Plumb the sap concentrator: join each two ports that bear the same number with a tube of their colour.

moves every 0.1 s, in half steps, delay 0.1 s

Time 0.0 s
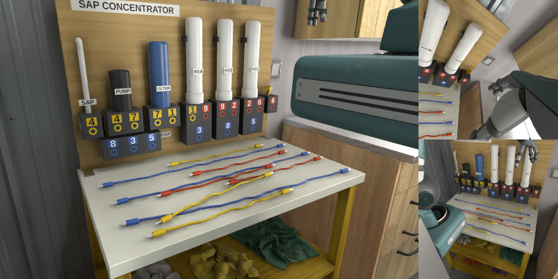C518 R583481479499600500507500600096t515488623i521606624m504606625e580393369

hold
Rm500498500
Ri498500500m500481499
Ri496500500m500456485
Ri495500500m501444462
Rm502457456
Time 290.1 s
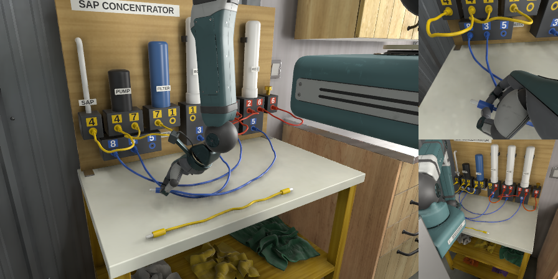C518 R471592414439575473492529596001t518535606i518558608m506544563e510459399

R514506548482532503500
R512506549481530501500i502491495
R508504551481530501500t501509495
R502502551482532503500t501510495i502490495
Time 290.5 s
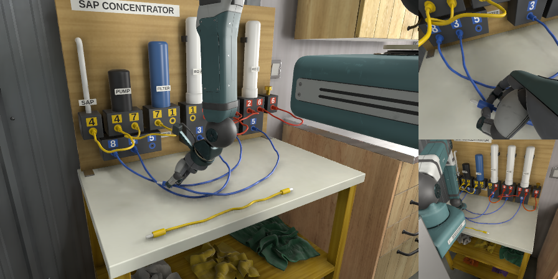C518 R473593424432570478513542590002t518535606i519558608m506545563e513459404

R498504553482532503500
R492502553482532503500t501511495
R486502554482532503500i502489494
R480500554482530503500t501512494
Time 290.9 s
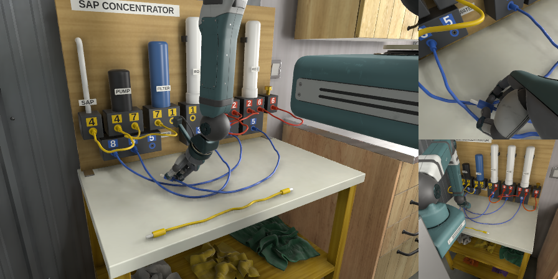C518 R471594434426565484530553579002t518535606i519558608m506545563e516459407

R477498553482530503500i502488493
R474496552482532503500t501514492i501487492
R472494553482532503500t502515491i500486491
R472490551481530501500t503517490i499485490
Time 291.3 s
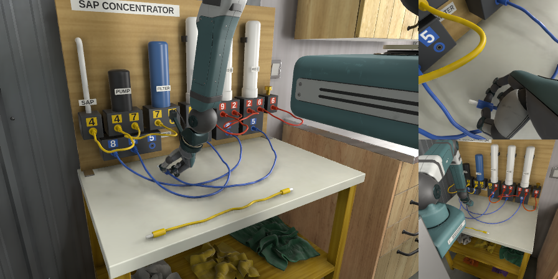C518 R464593447421561494547565560001t517535606i520557608m506545563e517461409

R472486551481532501500
R474482550484532503500
R473480548486530502500
R473478548489520500500
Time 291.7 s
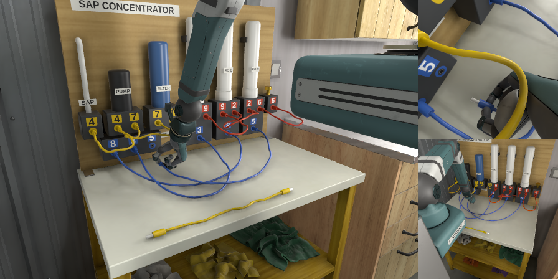C518 R459590456420560504556572541001t518535606i518557607m506545563e517462410

R475476548496512500500
R479482537
R484488524
R492494512
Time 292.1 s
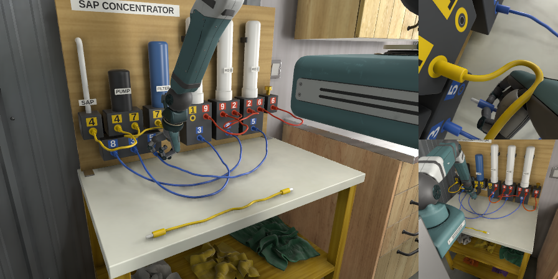C518 R454585466420560508559574534001t518535606i518557607m506545563e518464411

hold
hold
hold
hold
R497502503500502500500
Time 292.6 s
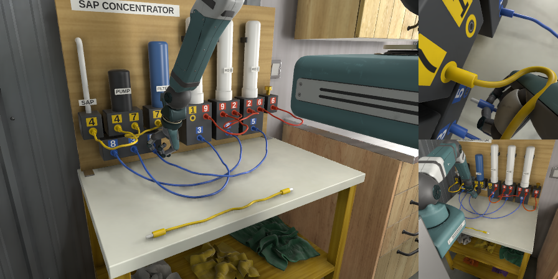C518 R454585466420560508559573534001t518535606i518557607m506545563e518464411

R499502507
R500502511
R500502511499502498500
R496502510
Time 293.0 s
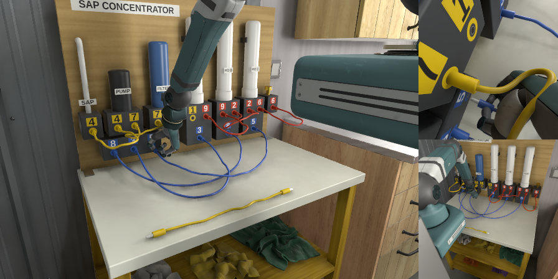C518 R454586469420560509559574533001t518535606i518557607m506545563e519465412

R491502510
R491500510
R494498511
R496494510
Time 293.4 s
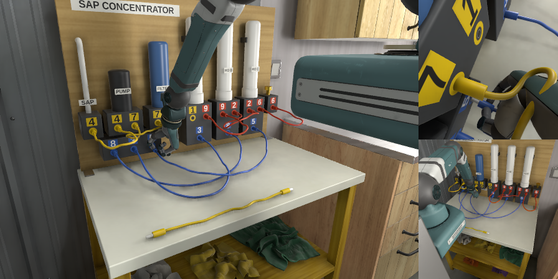C518 R453585471420560510559573533001t518535606i518557607m506545563e519467412

R496492510499502498500
R494494511
R491498510
R488500507
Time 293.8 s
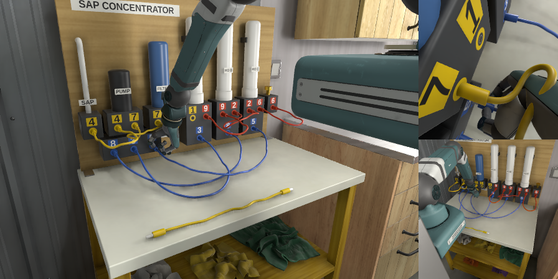C518 R453585472421560511560574532001t517535606i518558608m506545563e519467412

R485498506499498498500
hold
R492496506
hold
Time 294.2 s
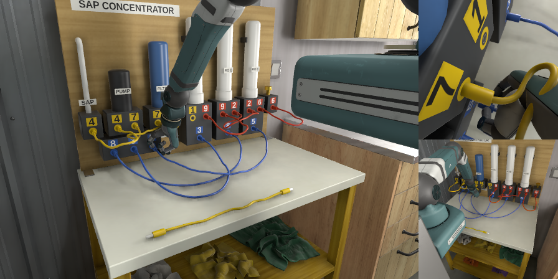C518 R453585472420560511560574532001t517535606i518558608m506545563e519468412

hold
R494500500t502516491
R497502497t502512494i503489494m500499503
R503502488t501503498i501498498m500499506
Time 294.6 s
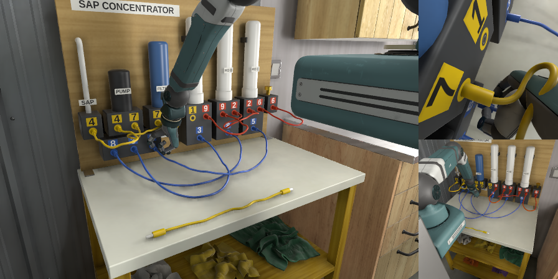C518 R453585472420560510560574532001t518535606i521558608m506544564e519468412

R508500479t500497500i499504500m500497509
R512500471499498498500t499496500i496505499m500499508
R515502468t499495501i497505500m500500506
R508500479500498500500
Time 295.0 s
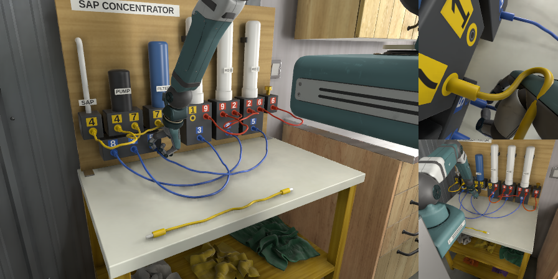C518 R456585467421560510559574533007t518531606i518563608m506543573e519464412

Rt500499500i500501500
Ri500499500
hold
hold
R497500499
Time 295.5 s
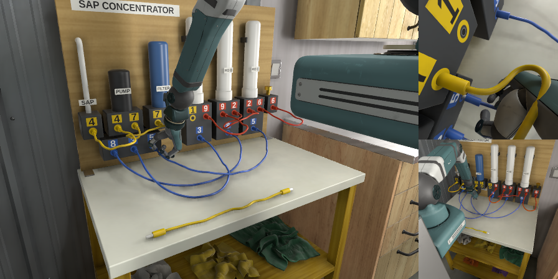C518 R456585467421560509559574533007t518531606i518563608m506543574e519463411

hold
R495500498
hold
hold
hold
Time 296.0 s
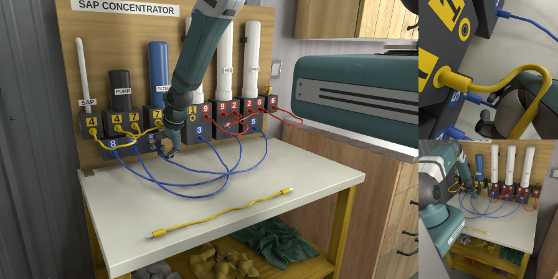C518 R455585466420560509559574533007t518531606i518563608m506543574e519464411

hold
R501500502t500505500i501495500
R503500503
R502500504i501495500
R500500504i500495500
R497500503t500501500i500495500
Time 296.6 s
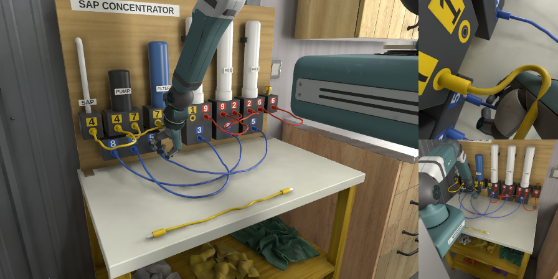C518 R456585467421560509559573533000t518536606i518557608m506543574e519464412

R497500503t500497500i500495500
R496500506t500496500i501495499
R493500509i501494499
R490498513
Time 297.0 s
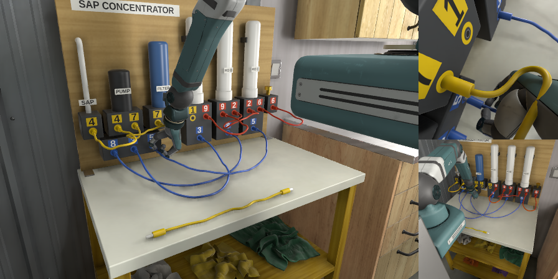C518 R455586468421560509560573533000t517532606i519552608m506543574e519465412

R489496515500502500500i501495499
R486496519t501502500i501498498
R482496525t502506498i501494495m500500498
R481494527t503510496i501490493m500500497
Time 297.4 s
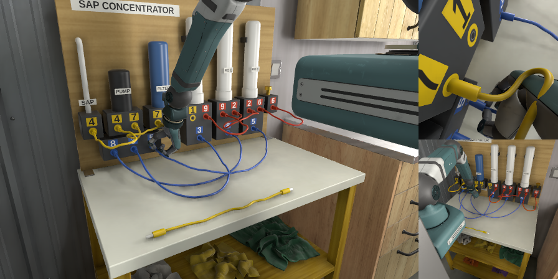C518 R454585471421560510560573532000t514535605i519553608m506543573e519467412

R479492528i502489493
R481492521500500500500m500500497
R482490519m500500497
R488494507t505507498i502488493m500500497
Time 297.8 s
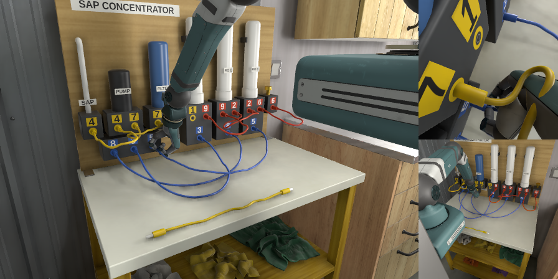C518 R454586471421560510560573532000t514536604i519553608m507544570e519468413

R494498496
R498498490500498500500t505507497m500500497
R501498487t504508497i502488492m500500497
Rm500500497
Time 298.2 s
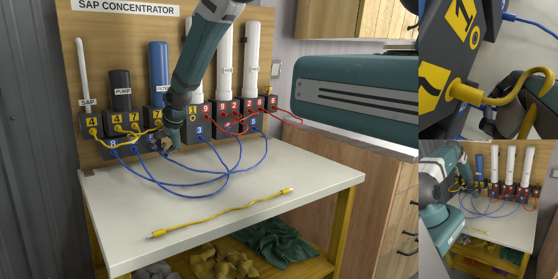C518 R455586470420560511560574532000t516536605i519552609m507544567e519466412

R499498492m500500497
hold
R499498492m500501498
hold
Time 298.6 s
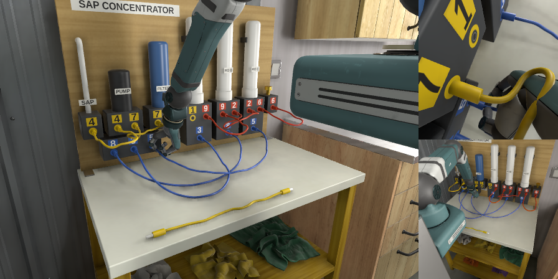C518 R454586470421560510560574532000t516536605i520552609m507544564e519466412

R502498495t502505498i501493494m500500502
R505496496t502499500i500503497m500500506
R511494495t502495501i499510498
R518490492t501494502i499511499m500500505
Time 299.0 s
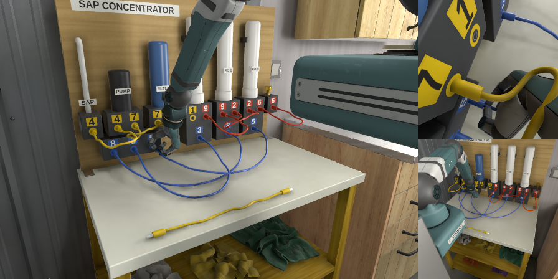C518 R455585469421560510560573532000t518535605i519556607m507544568e519465412

R530482483t500494501m500500506
R541482469t500498501i499503501
R548484445500498500500
R549490427502492499500
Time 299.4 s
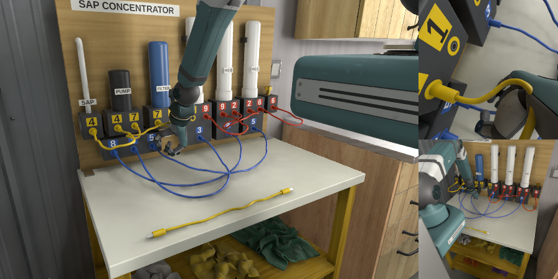C518 R465581460421560510559573533008t518531607i518564608m507544574e521455411

R545494427508482499500
R538496436514472498500
R534498442518468497500
R530498444518466497500
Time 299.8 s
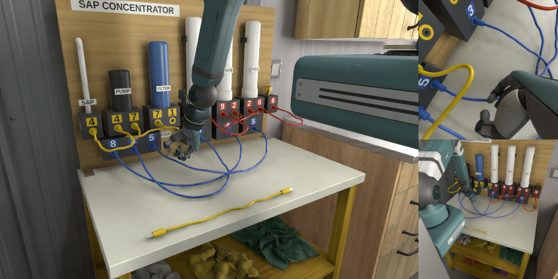C518 R473580447421561500552568553008t518531607i518564608m507544574e522448408

R525500442518468497500
R521502441518468497500
R514504442518468497500
R512504441518468497500
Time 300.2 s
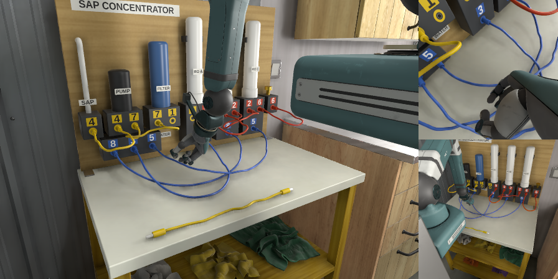C518 R478581436423563491540559570008t518531607i518564608m507544574e521446406

R510506441518466497500
R506506441518466497500
R504506442519468499500
R502508443519468499500
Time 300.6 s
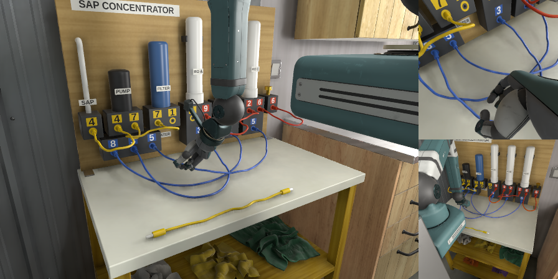C518 R480582423428567481522547585008t518531607i518564608m507544574e517447403

R500508444518468497500
R498508444518468497500
R499508446519468499500
R499510446521468498500
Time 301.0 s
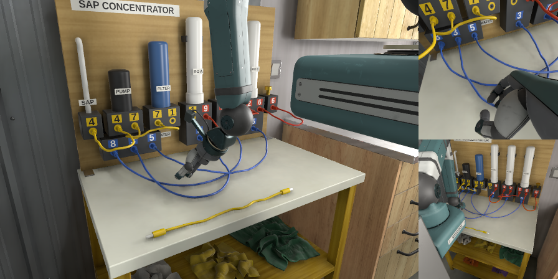C518 R480584411435572475501534594008t518531607i518564608m507544574e513451399

R499510446521468498500
R497510447519468499500
R499512446519468499500
R499514446522468500500
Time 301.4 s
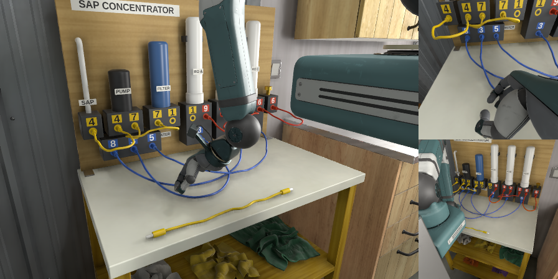C518 R481587400443577472478519596008t518531607i518564608m507544574e508456394

R498516449522468500500
R499518451520470500500
R499518457517474499500
R498516464515480500500
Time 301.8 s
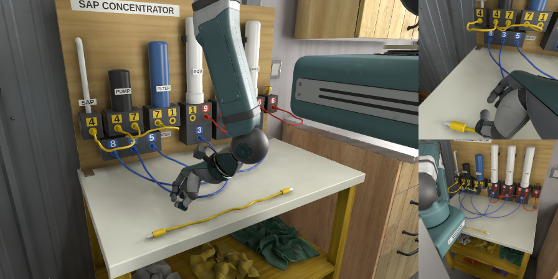C518 R481591389450582472456504590008t518531607i518564608m507544574e503462389

R498510475509486501500
R500508485506490500500
R499504492
hold
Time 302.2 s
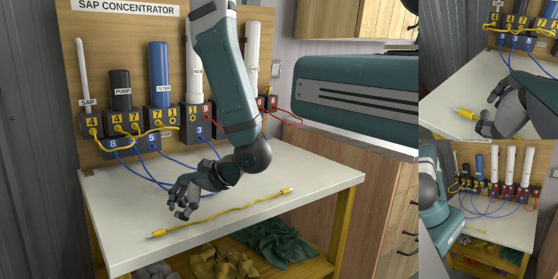C518 R481593386452583472450500587008t518531607i518564608m507544574e502465387

hold
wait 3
R503498501
hold
R503500501
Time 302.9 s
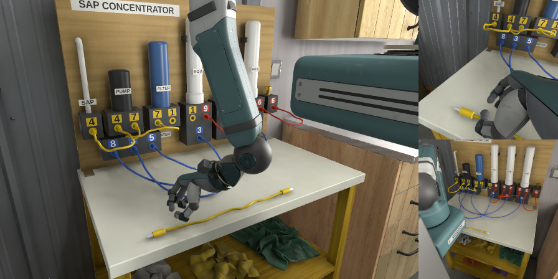C518 R481592386452583472450500587008t518531607i518564608m507544574e502465387

hold
hold
R491508495500498500500
R484516487500496500500
R477524482500494500500
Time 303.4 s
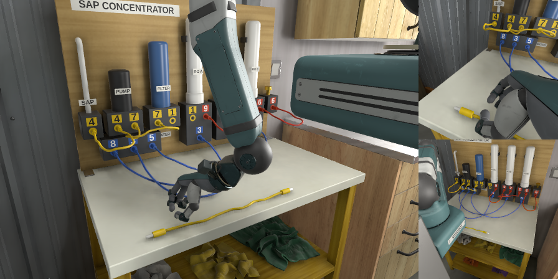C518 R479594385452583471449500586008t518531607i518564608m507544574e501467385

R472530479500492500500
R475532482500492500500
R482530488
R488522492500496500500
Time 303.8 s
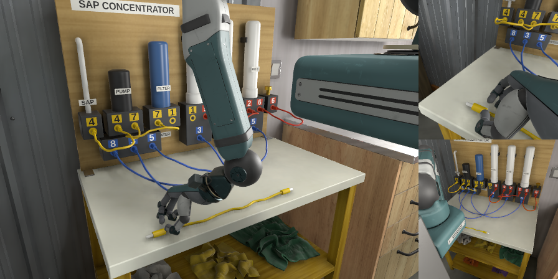C518 R475600382454583469445500584008t518531607i518564608m507544574e499472382

R491514495
hold
R500502500
hold
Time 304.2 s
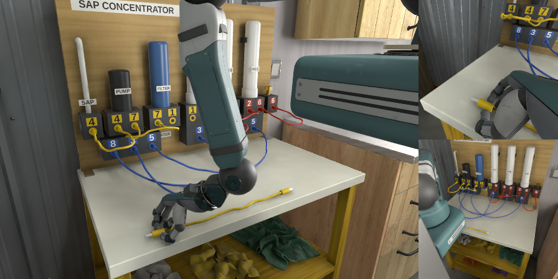C518 R473602381454583469444500583008t518531607i518563608m507544574e499474381

Rm499499501
Rt500505500i501495500
Rm500500501
R500500500i501495500
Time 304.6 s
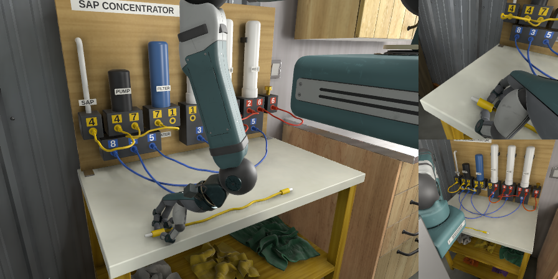C518 R473602381454583469444500583003t518533607i518560608m506543574e499474381

Rt500498499i500499499
R500500500t500505496i501493496m500500499
Rt501511493i502488493m500500497
R500496500t501510495i502490495
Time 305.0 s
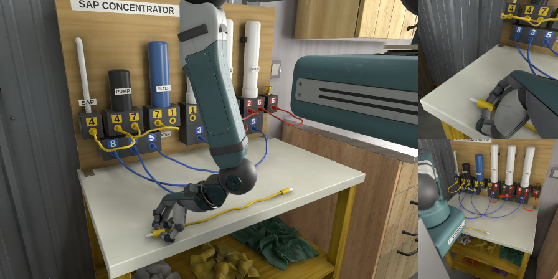C518 R473602381454583469444500583001t518534606i519558607m506543573e499474381

R501482502t500507497i501493497m500500497
R502464504498504501500m500500497
R500442506491510499500m500500497
R501424508484516498500m500500497
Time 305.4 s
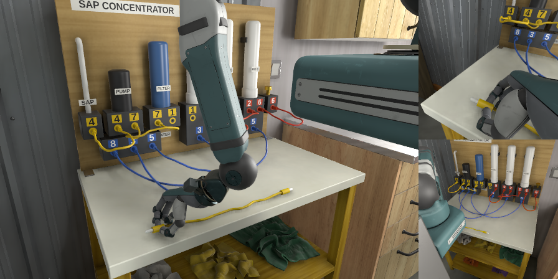C518 R473597381453583468446502584001t517535606i518558608m507544570e499466381

R501410513480520498500
R501402517477524497500t501507497i501492496m500500497
R501406528477528497500m500500497
R504414540480530498500t501509496i502490495m500500497
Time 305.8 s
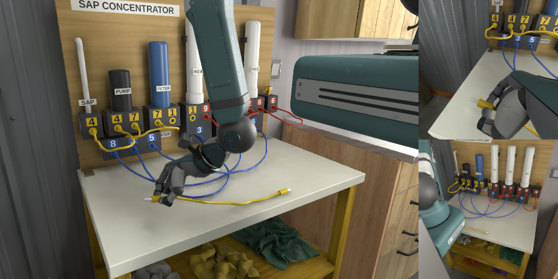C518 R473577384449578464460516590001t517535606i518558608m507544567e506443382

R505430552480532498500t501511495i502489494m500500497
R506446560482532499500t501510495i502490494m500501498
R505460569484532498500t501507497i501493497m500501498
R507472573484534498500m500501499
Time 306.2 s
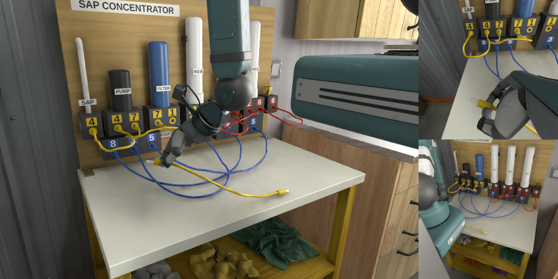C518 R474563396442574466482530594001t517535606i518558607m507544563e517429385

R507480578485534500500
R508484581485534500500
R510488580485534500500
R509492583485534500500
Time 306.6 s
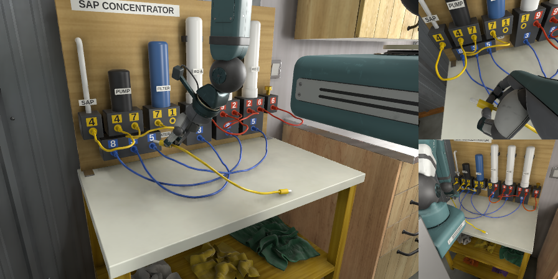C518 R475559412434570473506541591002t517535606i518558608m507545562e524425391

R510496585485534500500t502508496i502491495
R510500585485534500500i502492495
R510502585486534502500t502509495i502490494
R509500587486536502500t501511494i502489493
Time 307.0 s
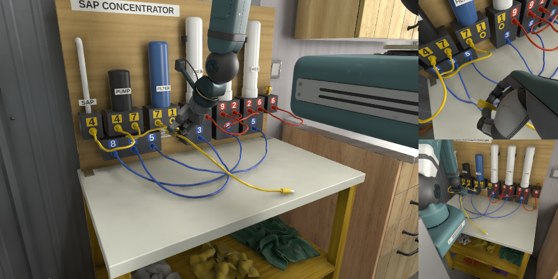C518 R476558430428567482528551581002t518535606i519558608m507545562e528426398

R510500589486536502500t501513493i502488492
R510502589486534502500t502514493i503486492
R509504592486534502500t502515492i502485491
R505504594486534502500i502485491
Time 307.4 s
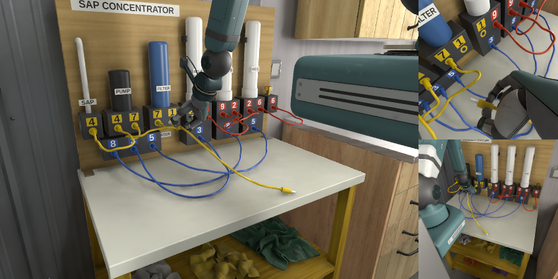C518 R477558449424565494547560565001t517535606i519557607m507545562e531429404

R503510594486534502500
R499514594486534502500
R490520580488530503500
R485526563490522502500
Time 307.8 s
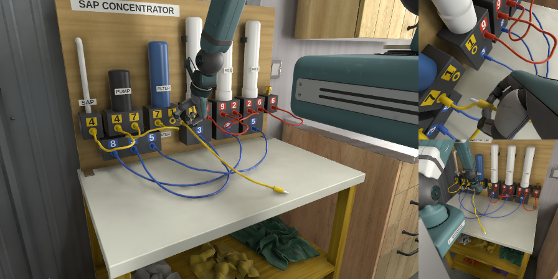C518 R476561469423564507559567544001t517535606i518557607m507545562e531438411

R486522543494514500500
R491516525496510500500
R497508512t503514492i503487492
Rt502510495i502491495
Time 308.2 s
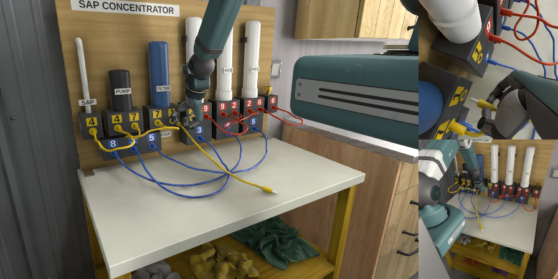C518 R473565477424564511563570534001t517535606i518557607m507545562e530445414

Rt501506497i501494497
hold
hold
hold
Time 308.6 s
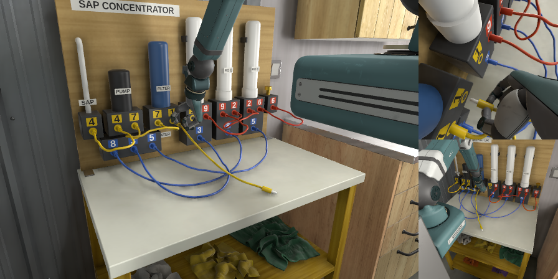C518 R473565478424563511563570534002t517535606i518558608m507545562e530445414

R495500504
R491502510500500500500
R491502510
R492502512
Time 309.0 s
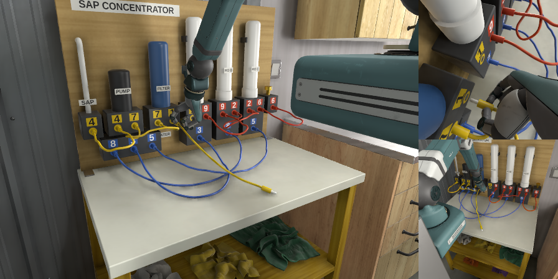C518 R472566479424563511563570534002t517535606i518558608m507545562e530446415

R494500511
R495496513
R498494512
R499492509500502500500t502508497i502492496
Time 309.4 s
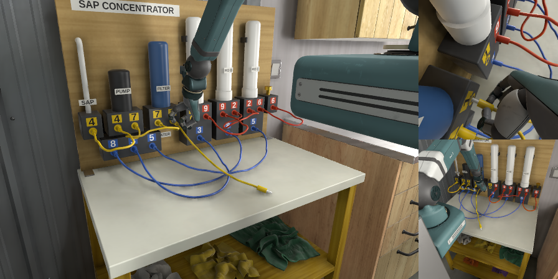C518 R471565481424564511563570534002t517535606i518558608m507545562e530447415

R498494510t503509496i502491495
R495500509t503511495i502489494
R491500508t503512494i502488493
R488500507t503514493i503486492
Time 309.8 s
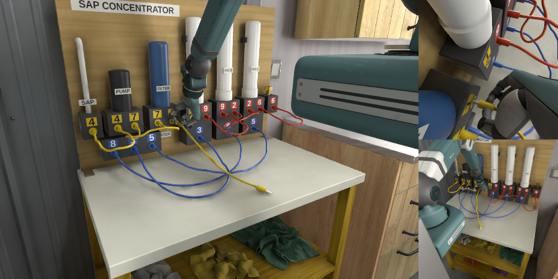C518 R471565482424564512563570533001t517535605i518558608m507545562e530448416

R493500505t503515492i503485491
hold
hold
R498498505
